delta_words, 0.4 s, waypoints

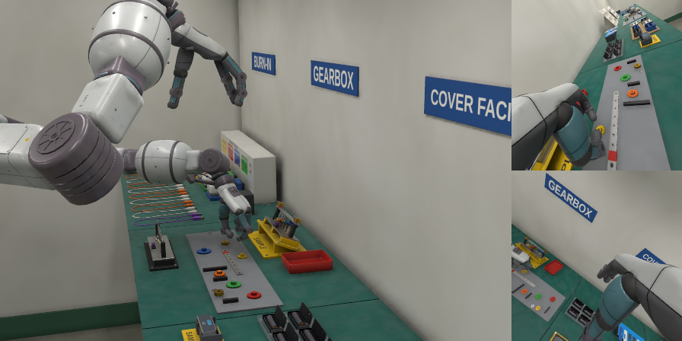R -115 153 1408, 0 100 0, 94 0 33, 119, tips 21 -14 152, 30 130 154, 6 130 155. L -76 630 1852, -1 100 -6, -70 4 72, 10, tips 24 -37 133, 26 -80 136, 8 -54 93. Base. Camera 691, -1 22 98, 100 2 0

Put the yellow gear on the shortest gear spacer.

R left 1 tipaway 0 L right 21 down 1 near 8 cw 3 open 1t500500500i500500500m500500500 B500500500
